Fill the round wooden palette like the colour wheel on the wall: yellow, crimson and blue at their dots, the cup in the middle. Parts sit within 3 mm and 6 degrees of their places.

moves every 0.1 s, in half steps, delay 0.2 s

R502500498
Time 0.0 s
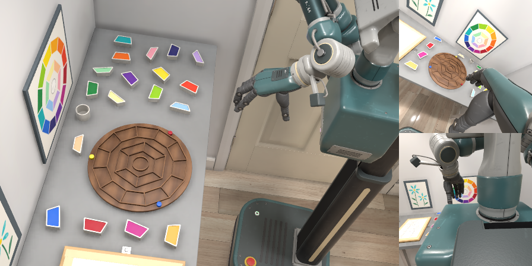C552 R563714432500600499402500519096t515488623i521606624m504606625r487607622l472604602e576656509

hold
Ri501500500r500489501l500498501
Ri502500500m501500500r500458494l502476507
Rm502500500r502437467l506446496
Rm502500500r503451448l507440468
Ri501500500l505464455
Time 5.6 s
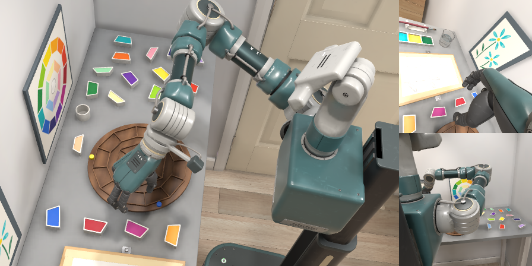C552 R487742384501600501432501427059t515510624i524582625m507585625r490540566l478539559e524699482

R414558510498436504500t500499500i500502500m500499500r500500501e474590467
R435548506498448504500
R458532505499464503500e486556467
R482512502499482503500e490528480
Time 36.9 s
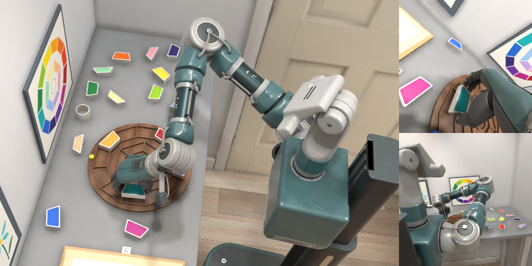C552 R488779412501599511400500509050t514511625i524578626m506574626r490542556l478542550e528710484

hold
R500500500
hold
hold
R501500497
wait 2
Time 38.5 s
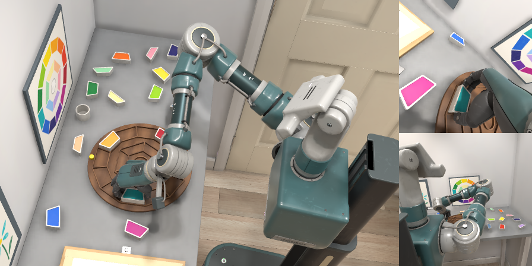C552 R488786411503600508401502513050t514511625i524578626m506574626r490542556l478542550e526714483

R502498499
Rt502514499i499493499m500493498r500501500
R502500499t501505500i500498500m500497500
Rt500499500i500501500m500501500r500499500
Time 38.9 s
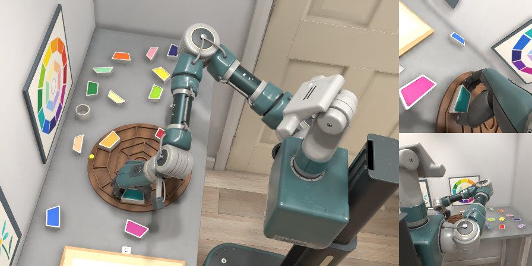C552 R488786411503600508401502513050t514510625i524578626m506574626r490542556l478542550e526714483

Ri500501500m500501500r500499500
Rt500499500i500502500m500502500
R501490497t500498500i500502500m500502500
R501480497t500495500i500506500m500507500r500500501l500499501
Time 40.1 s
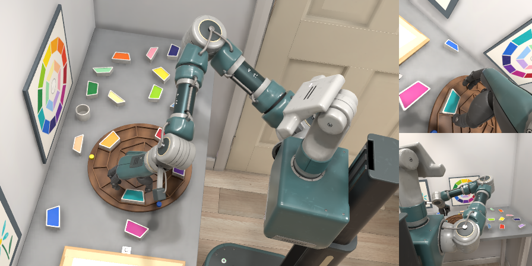C552 R488774411503600508401502513064t515507625i524586626m506587625r490540563l478539557e529708484

Rr500500502
Rl500500501
Rl500500501
hold
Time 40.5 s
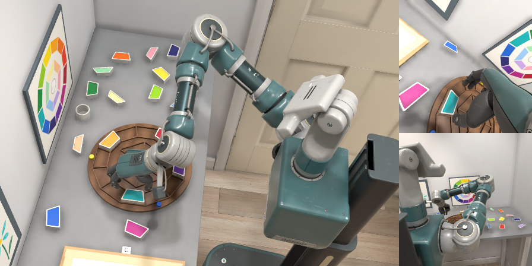C552 R488773411503600508401502513064t515507625i524586626m506587625r490540566l479539560e529707484

hold
Rt500498500i499503500m500494499
Rt500492500i497509500m499479490
Rt500486500i494513500m499465472
Rt500484499i494512499m500466461
Rt500489498i495510498m501481463
hold
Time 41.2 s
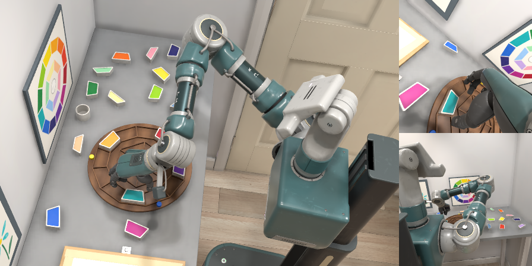C552 R488773411503600508401502513066t515496625i519599626m505555604r490540566l479539560e529708484

hold
Rm500500497
hold
hold
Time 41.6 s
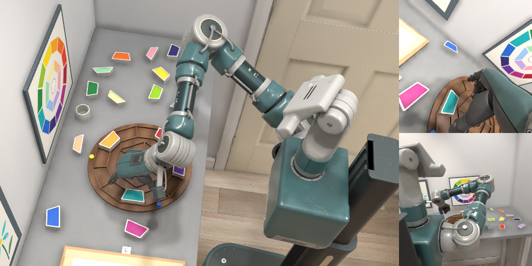C552 R488773411503600508401502513071t515488623i516606624m506544575r490540566l479539560e529708484

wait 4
R501500497t500503501i499496501
R486500493500496500500t500510502i499489502
R464502485498492501500t500515501i500485501
R428506473498486504500t500512500i500487500
R398508464494482506500t500509500i500489500e474524471
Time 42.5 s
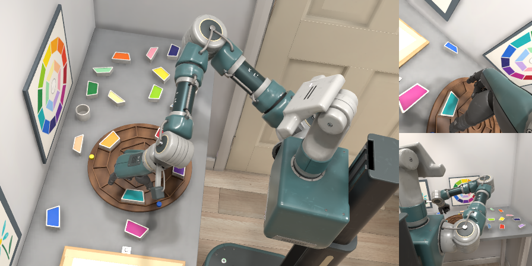C552 R485773410502600508401502511056t515498625i515594626m506544574r490540566l479539560e529709483

R374510455493478504500t500510500i500488500e468530461
R365512454493476507500t500512500i500489500e465538456
R366522455493476507500t500510500i500495500e461550451
R379528459493478507500t500500499i500497500e465554453
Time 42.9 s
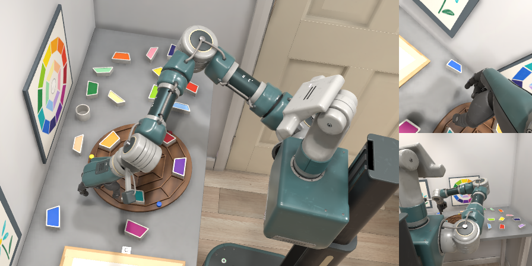C552 R464775403499600505400500498038t515509625i515580625m506544574r490540566l479539560e524712478

R410528468493484504500t501505499i501491499m500500498r500500498l500500499e473544458
R444520479496490505500t500502500i500499500m501500500r499500500l500501500
R475510490498494504500t500504500i500497500
Rt499500500i500504500m500500501r500500501l500500501
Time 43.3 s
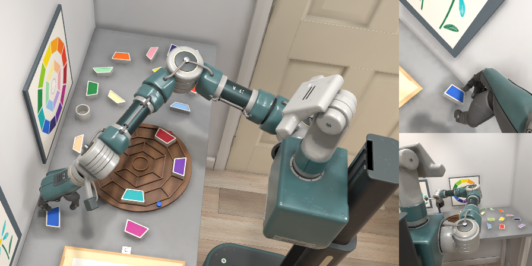C552 R442781396496600500401496485027t515516624i516573625m506544573r490540565l479539559e517722468

hold
Rt500499500i500503500
R501502497
R498510497
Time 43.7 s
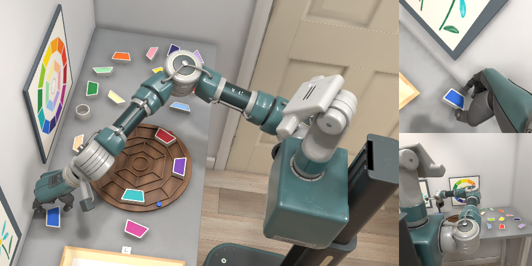C552 R440781396495600500402495483027t515517624i515576625m506544574r490540566l478539560e516724467

R494518499
R494524499
R494526499
R496526498
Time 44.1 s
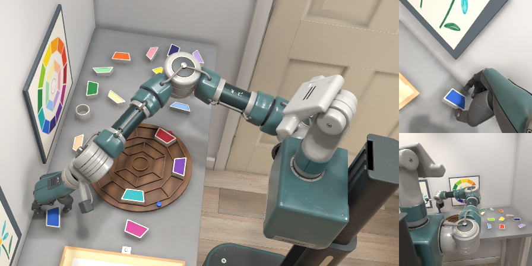C552 R438785396495600500402495483028t515517624i515577625m506544574r490540566l478539560e516726466

R499524498
R502516499
R503508498
R502504499
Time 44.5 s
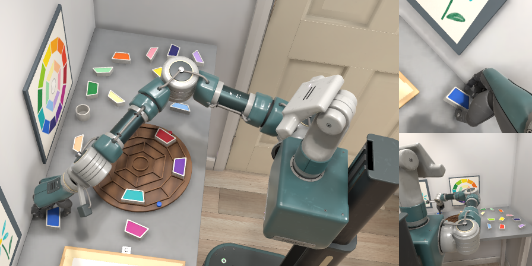C552 R438790396495600500402495483028t515517624i515577625m506544574r490540566l478539560e515729466

R501502497
hold
hold
Rt500503500i500498500
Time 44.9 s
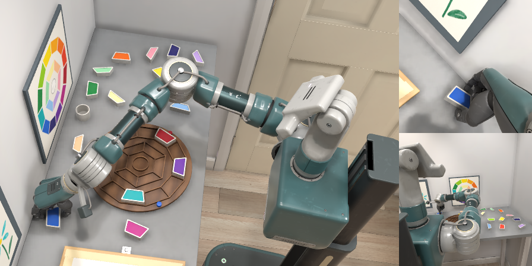C552 R438790396495600500402495483028t515517624i515577625m506544574r490540566l478539560e515729465

Rt500505500i500496500
Ri500496500
Rt500504500i500496500
Rt500503500i500496500
Rt500503500i500496500
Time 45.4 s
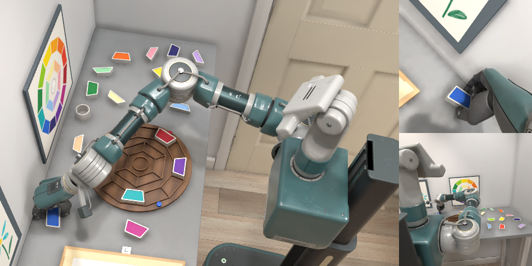C552 R438790396495600500402495483021t515522624i515572625m506543574r490540566l478539560e515729465

Rt500501500i500499500
Rt500505499i500495499r500500499l501500499
Rt501512497i501489497m500500497r500500497l501500497
Rt501516496i502484496
Rm500500497r500500497l501500497
Rt501516496i502484496m500500497r500500497l501500497
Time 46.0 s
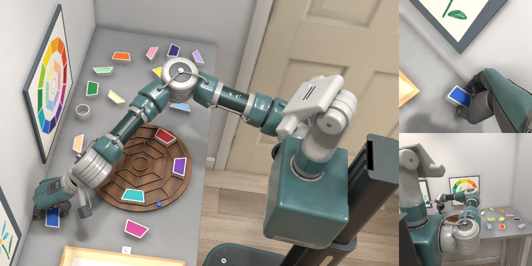C552 R438790396495600500402495483017t515525624i516570625m506544572r490540564l479539558e515729465

Rm500500497r500500497
Rm500500497r500500497l500500498
hold
R503498498m500500497r500501497l500500498
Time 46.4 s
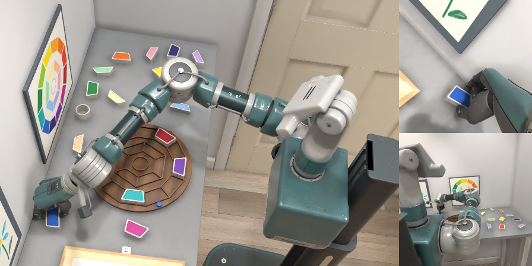C552 R438790396495600500402495483017t515525624i516569625m506544567r490540560l479539554e515729465

R504490500
R509480499500502500500m500500497l500501498
R528462506500514500500m500501498r499501499e508468509
R553448511500528500500
R589444523500550500500
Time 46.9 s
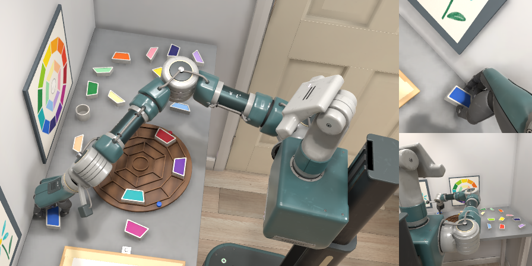C552 R438788396495600500401495484017t515525624i516569625m506544565r490541557l479540552e515728466

R619456530500566500500t502516496m500501499r500501499l500501499
R638474537502576499500e517450508
R645488537503580498500e510458493
R646496539503582498500e504472483
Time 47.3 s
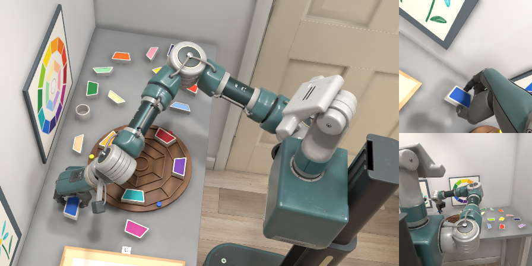C552 R458778401494600500403495522017t515525624i516569625m506545563r490542556l478541551e520715471

R645500537502582499500e505466478
R640504536502578499500e509452470
R629508534503572498500e516434461
R597512525503554498500e517442463
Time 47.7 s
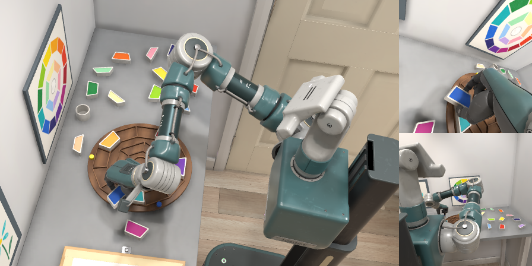C552 R484777408495600502425495566018t515525624i516569625m506545563r490542556l478541551e521710469

R562512515502536496500e508468476
R530508507
R511504502501506497500
R503500498
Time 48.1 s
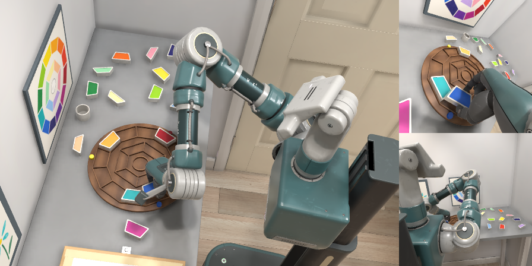C552 R505779414497600505457495590018t515525624i516569625m506545563r490542556l478541551e524699463

hold
hold
hold
R502510499
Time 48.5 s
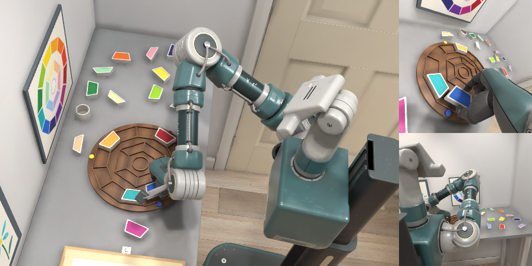C552 R505780414498600505458495591018t515525624i516569625m506545563r490542556l478541551e524699462

R502520499500502500500
R502526499
R501526497
R502520496
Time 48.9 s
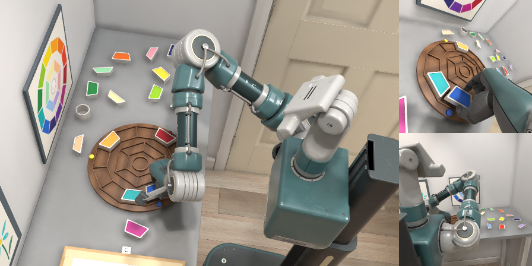C552 R505783414498600505459495591018t515525624i516569625m506545563r490542556l478541551e523701462

R502514496
hold
hold
hold
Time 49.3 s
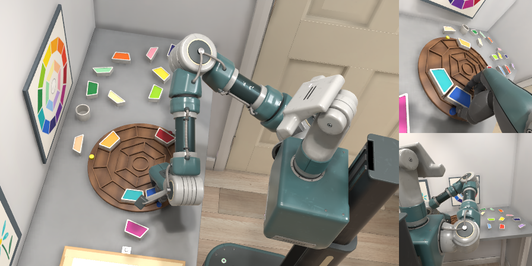C552 R505786414498600505459495591017t515525624i516569625m506545563r490542556l478541551e521703461

R502502499t501508498i501492498
Rt500501500i500500501
Rt500499500i500501500
Rt500498500i500501500
R501494497t500497500i500501499
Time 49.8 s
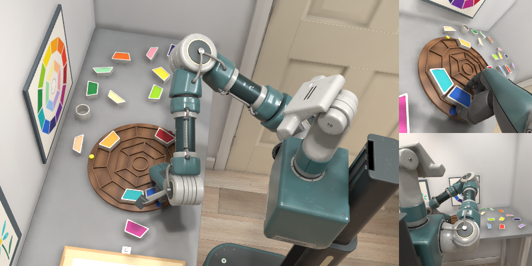C552 R505786414498600505459495591019t515524624i516571626m506545563r490542556l478541551e521703461

R502482496t500496500i500502499
R502466496t500490500i500508500m500499504r500500503l500500502
R502456499t500490501i500509501m500498507r500499504l500499503
R502458499m500498507r500497504l501498506e519468504
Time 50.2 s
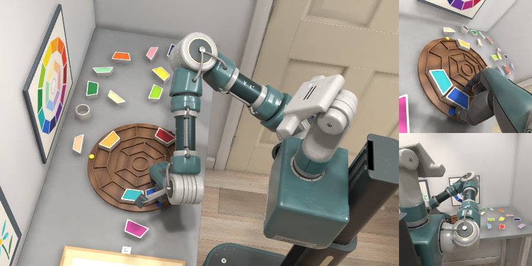C552 R505784414498600505459495591023t515521624i516573625m506545563r490542556l478541551e522702461

R502466499t500497500m500500506r500499505l500499504e521464496
R503476498m500500505r500500504l500500503e518468495
R502480499r500501503l500500502e516474495
R501486497r500500502
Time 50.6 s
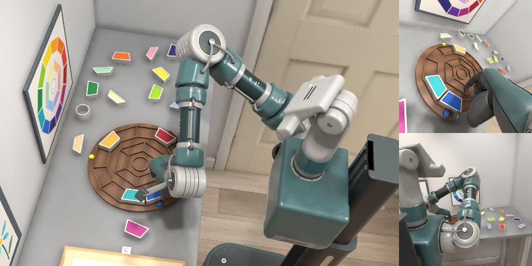C552 R505776414498600505459495591035t515512624i516581626m506543572r490540562l478540557e526696462

R501490497r500500502l501500501
Rl501500501
Rr500500501
R502498499
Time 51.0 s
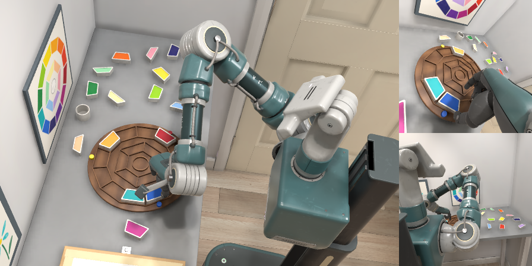C552 R505773414498600505459495591035t515512624i516581626m506543574r490541566l479539559e528692462

Rl500500501
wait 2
Rt500499500i500502500m500500501
Rt500494501i501508501m499501512
Rt500486501i504516500m499510532
Rt500480499i505517499m499538545
Rt500483498i506515498m501559536
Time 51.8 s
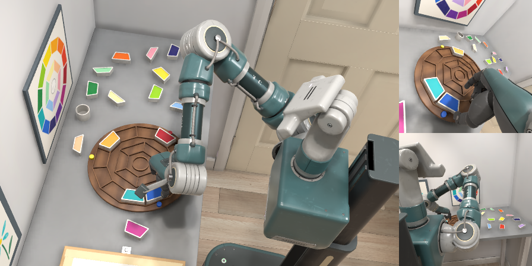C552 R505773414498600505459495591042t515508625i516587626m506543583r490541566l479539560e528692462

Rm501550516
Rt500496499i503504499m501524501
Rm500509499
hold
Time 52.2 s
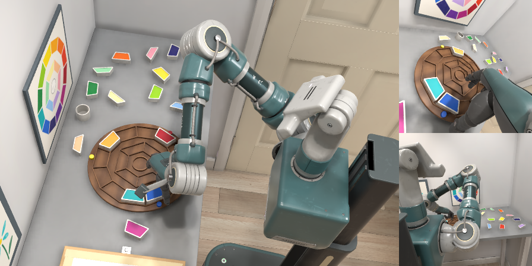C552 R505773414498600505459495591096t515488623i523606624m506602626r490541566l479539560e528692462

hold
hold
B496497500
B487490500
B474480500
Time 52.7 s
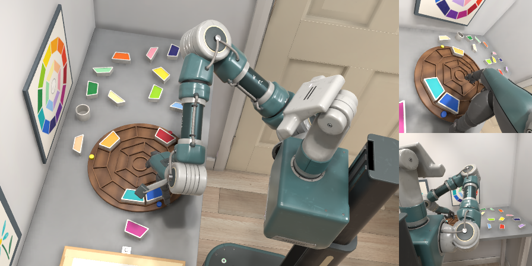C552 R505773414498600505459495591096t515488623i524606624m506607625r490541566l479539560e528692462

B463472500
B460470500
B467475500
R496502498 B480485500
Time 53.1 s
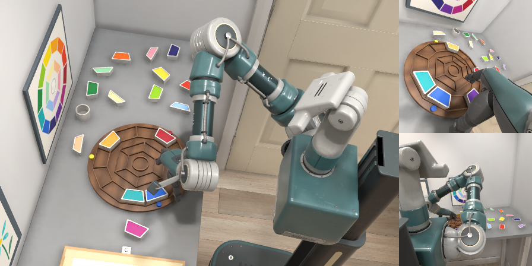C552 R515773419498600505459495591096t515488623i524606624m506607625r490541566l479539560e538692467

hold
hold
hold
hold
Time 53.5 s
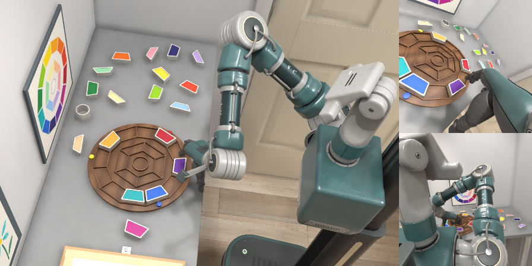C552 R527773425498600504459495591096t515488623i524606624m506607625r490541566l479539560e549692472

hold
hold
hold
hold
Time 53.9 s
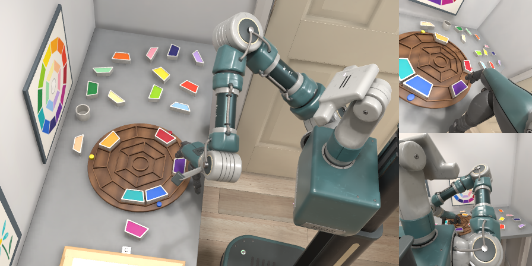C552 R526773424498600505459495591096t515488623i524606624m506607625r490541566l479539560e548692472

R497500514500496500500t500506501i500498501m500498500
R491502534500490500500t500512501i500492501m500492500
R482502569499480498500t500515501i500489501m500488500
R474504596497470499500t500513500i500488500m500488500
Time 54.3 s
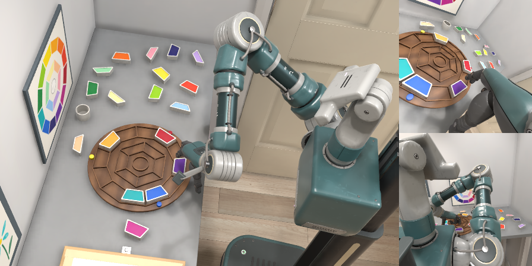C552 R525773426498600505457495590096t515492624i524604625m506605625r490541566l479539560e549692476

R466504617497464499500t500512500i500489500m500488500e571520635
R464506625497460499500t500507500i500489500m500488500e590528639
R464504628500460500500t500506500i500499500m500498500e602540636
R463504626500458500500t500510500i500498500m500498500r500500499l500500498e611552624
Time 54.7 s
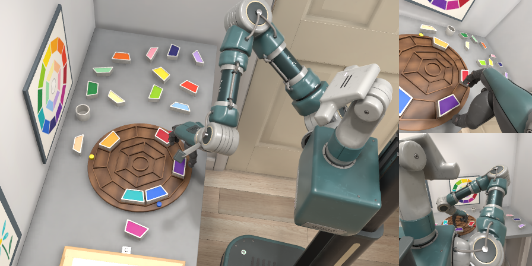C552 R519774447498600502439497579065t515509624i524588626m506589625r490541566l479539560e563696502

R461504628500458500500t500501500i500497500m501496500r500499500l500499500e617560608
R459504629497460499500t500503500m500495500l500500499e612578592
R459504629497460499500t500496500i500497500m500497500r500500501l500500501e605586578
R459508629500460500500e591576556
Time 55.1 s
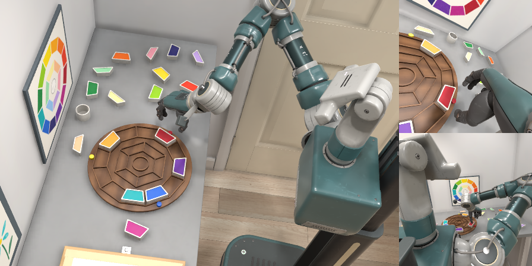C552 R511776474499600501418498557053t515515624i524584626m506584625r490540566l478539559e585709524

R462514622500462500500e573558536
R466522610500466500500e551554524
R475522583500474500500e529542515
R484518553501482502500
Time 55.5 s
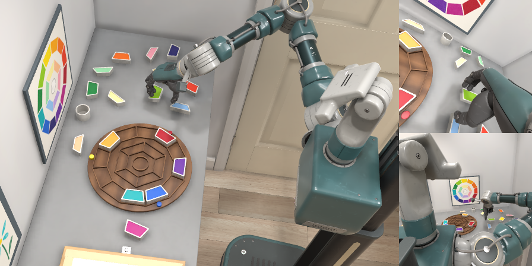C552 R503778500500600500406500533054t515512624i524582626m506582625r490540566l478539560e600722533

R492508522
hold
R501498497500500500500
hold
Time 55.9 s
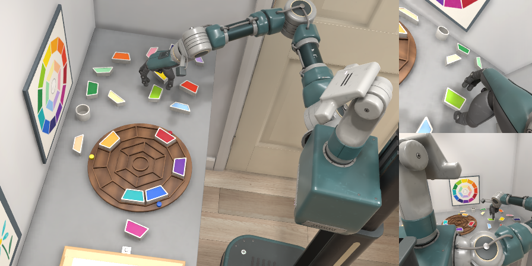C552 R500782510500600500403500523055t515512624i524582626m506582625r490540566l478539560e602725534

hold
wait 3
R501498494
hold
hold
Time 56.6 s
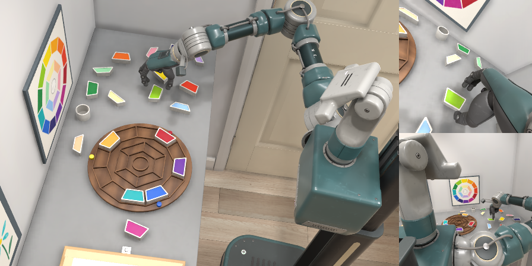C552 R500782510500600500403500523055t515512624i524582626m506582625r490540566l478539560e602725534

hold
R501508497t500505500i500495500m500495500
R501516497
R501524497i500495500m500495500
R501526497t500504500i500495500m500495500
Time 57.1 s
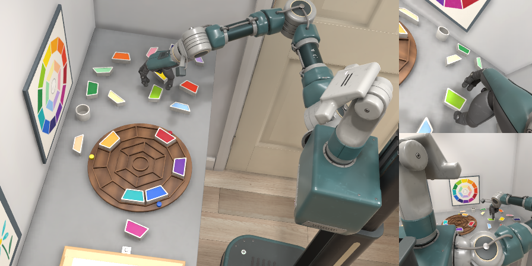C552 R500783510500600500403500523050t515515624i524579626m506579625r490540566l478539560e601725534

R501526497t500504500i500494500m500495500
R501522497t500504500i500494500m500495500
R502516499t500504500i500494500m500495500
R502510499t500504500i500494500m500495500
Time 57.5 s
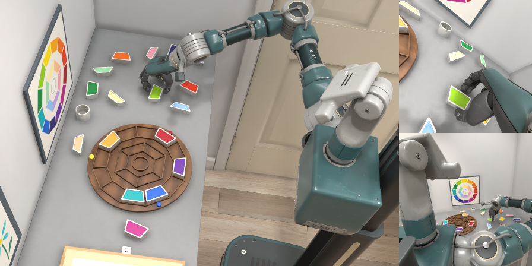C552 R499788510500600500403500523038t515519624i524572626m506573625r490540566l478539560e600727534

Rt500504500i500497500m500495500
Rt500502500m500499500
Rt500508499i499495499m500497499r500500498l501500499
Rt501515497i499492498m500494498r500500497l501500497
Rt501518495i499490497m500492497r500500497
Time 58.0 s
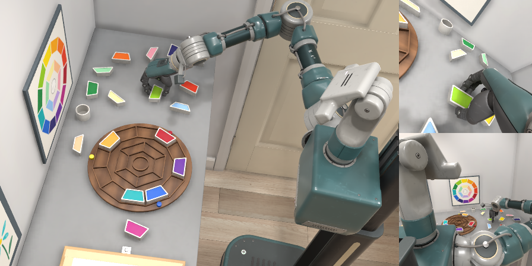C552 R499790510500600500403500523032t515522625i524568626m506569626r490540566l479539560e600727534

Rr500500497l501500497
Rt502519495i499489497m500491497r500500497
R502490496r500500497l500500498
R500480493500498500500r500500497l500500498
R492460477500494500500
